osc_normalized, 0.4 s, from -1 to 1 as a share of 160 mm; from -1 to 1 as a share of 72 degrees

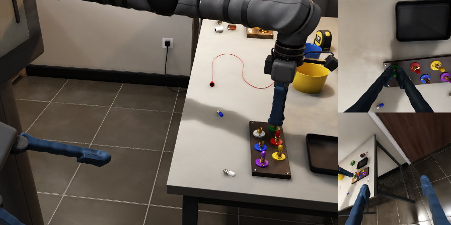R 438 -369 171, 75 28 -60, 1 -91 -42, 124. L 710 118 46, 0 1 -100, -20 -98 0, 8. Camera 624 -707 547, -18 83 -53, 98 22 1

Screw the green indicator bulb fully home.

[0.000, -0.001, 0.000, 0.000, 0.000, 0.000, -1.00, 0.000, 0.000, 0.000, -0.003, -0.001, -0.259, 0.63]
